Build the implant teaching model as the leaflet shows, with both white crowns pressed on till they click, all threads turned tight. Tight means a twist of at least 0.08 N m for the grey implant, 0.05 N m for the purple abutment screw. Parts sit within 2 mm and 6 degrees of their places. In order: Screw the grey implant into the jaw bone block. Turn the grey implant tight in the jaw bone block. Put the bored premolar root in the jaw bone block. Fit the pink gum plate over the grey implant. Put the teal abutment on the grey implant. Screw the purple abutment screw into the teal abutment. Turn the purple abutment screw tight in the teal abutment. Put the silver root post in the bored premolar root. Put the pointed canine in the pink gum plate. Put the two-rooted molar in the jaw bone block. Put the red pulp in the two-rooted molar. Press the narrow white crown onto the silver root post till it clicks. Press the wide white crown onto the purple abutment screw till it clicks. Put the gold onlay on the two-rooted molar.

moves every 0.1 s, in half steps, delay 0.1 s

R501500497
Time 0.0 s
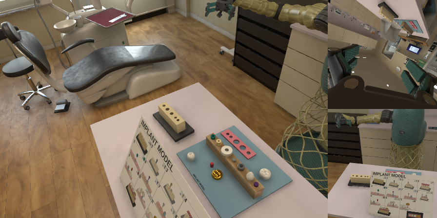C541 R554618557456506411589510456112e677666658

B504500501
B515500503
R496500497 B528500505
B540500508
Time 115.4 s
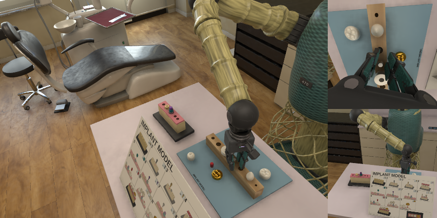C541 R542679371500600500401500489024e527572480

hold
hold
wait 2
R500500500500500500490
hold
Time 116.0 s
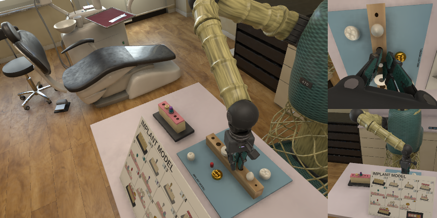C541 R542679371500600500401500489014e527572480

hold
hold
R500488500
R500474500
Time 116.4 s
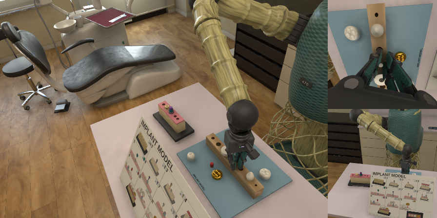C541 R542679371500600500401500489013e527571480

R502462499e502490513
R500454500
R494436505500504500500
R489422514500512500500e512464534
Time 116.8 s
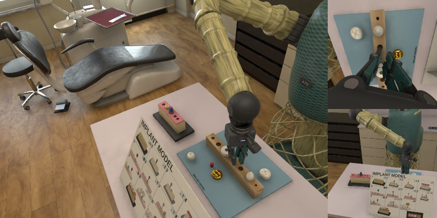C541 R541668372500600500400500490013e529567484

R475436535500528500500
R455462558500544500500
R436484578499560498500e504474576
R427496592502572499500e501480584
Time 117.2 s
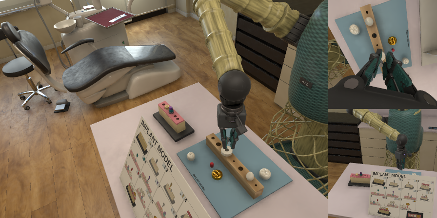C541 R532658384500600499403500522013e531559498

R424500598502576499500e507478581
R422500599502578499500e512476579
R422500599503580501500e514478578
R422498599501578502500e516480573
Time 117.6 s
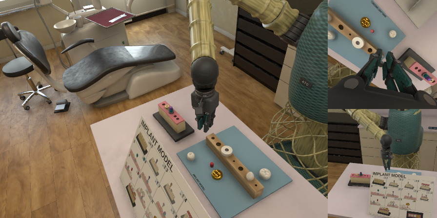C541 R514658406500600500433501574013e533555516

R422500599501578502500e518482567
R422500599503578501500e519486562
R421498597503578501500e519486556
R421498597503578501500e519488551
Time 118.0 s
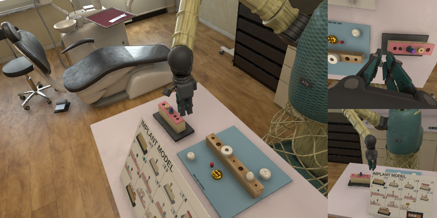C541 R497658428500600500487500599013e536552531

R425500595501576502500e518490545
R428502589501570502500e516492537
R440506572503558501500e510494524
R457512553503542501500
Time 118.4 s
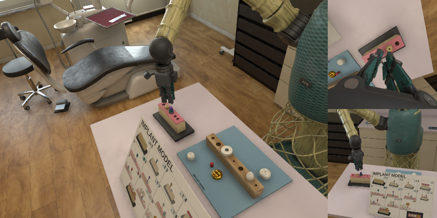C541 R481659448500600500539500592013e539551540

R476522528501524502500
R492528511500510500500
R499518503
R500506500
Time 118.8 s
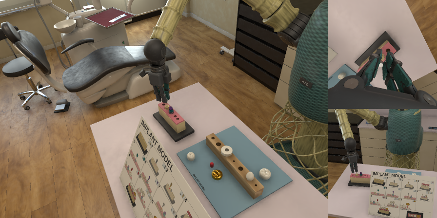C541 R478664452500600500549500587013e539552540

R502498499501500502500
hold
hold
hold
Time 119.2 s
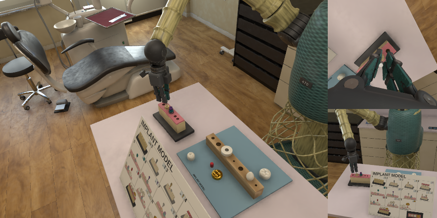C541 R478663452500600500549500587013e539551540

hold
R499508498
R499516498
R499518498
R502516499e492512502
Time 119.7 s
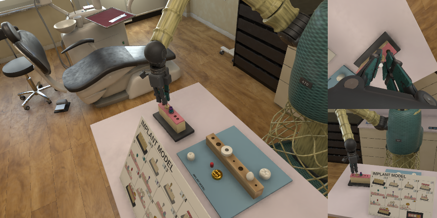C541 R477666452500600500549500587013e538552539

R502512499e493510504
Re496506500
hold
hold
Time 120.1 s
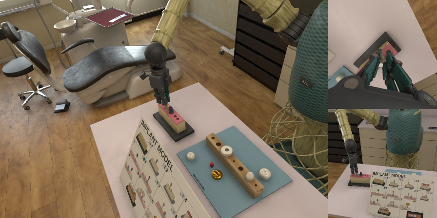C541 R477666452500600500549500587013e538553540

R502506499
R502504499
R502502499
R503502501
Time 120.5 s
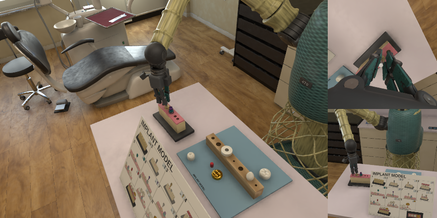C541 R478666451500600500549500587013e538553540

R501502502
R498500501
hold
R497500499
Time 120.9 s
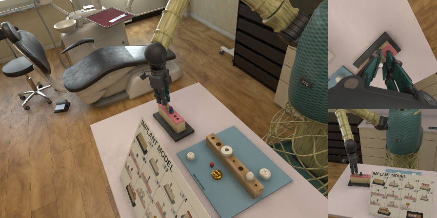C541 R477667452500600500549500587013e538553540

R499500498
R501500497
hold
R503498496
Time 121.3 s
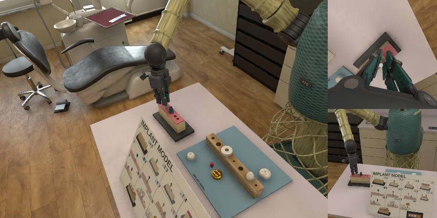C541 R477667452500600500549500587013e538553539

R504498498
hold
R501502502
R498504501
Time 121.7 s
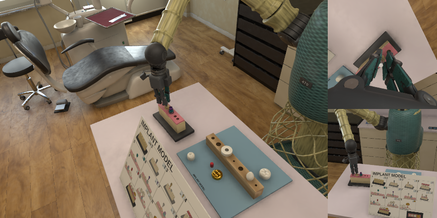C541 R478667452500600500549500587013e538553539

hold
hold
hold
R502508499
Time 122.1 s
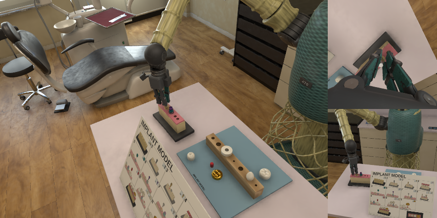C541 R477667452500600500549500587013e538553539

R500516500
R500520500
R500518500
R499512498
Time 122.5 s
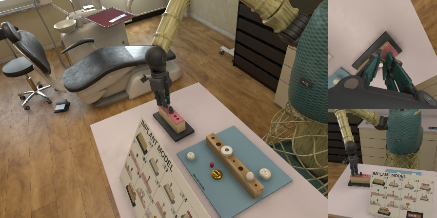C541 R477671452500600500549500587013e536554538

hold
R499506498500500500500
hold
hold
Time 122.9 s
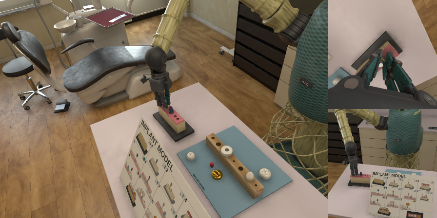C541 R477671452501600500549500587013e536554538

R500504500
R499500498501500502510
hold
hold
hold
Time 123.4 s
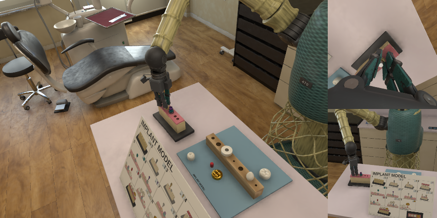C541 R477671452500600500549500587013e536554538

hold
hold
R500496500
R500490500
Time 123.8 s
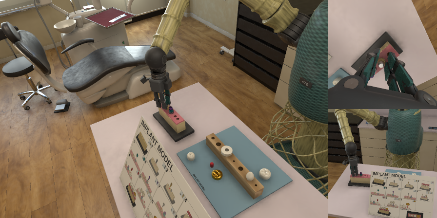C541 R477671452500600500549500587023e536554538

R502484499
R502482499e503498510
R502482499
hold
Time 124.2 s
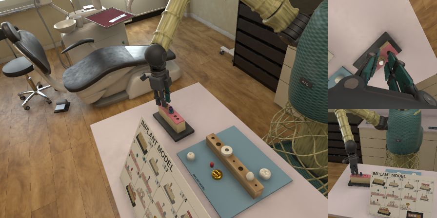C541 R477667452500600500549500587024e537553539

R500498500
hold
hold
R503486496498498501516
R506474490497494504500
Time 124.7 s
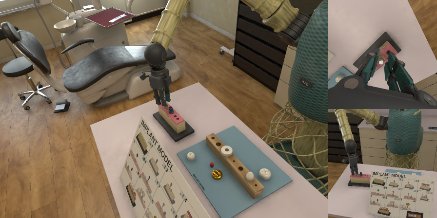C541 R477666452500600500549500587024e538553540

R521478474495480509500
R535488454494466514500e511490504
R548496434491452522500e512486496
R558498420490440529500e515478486
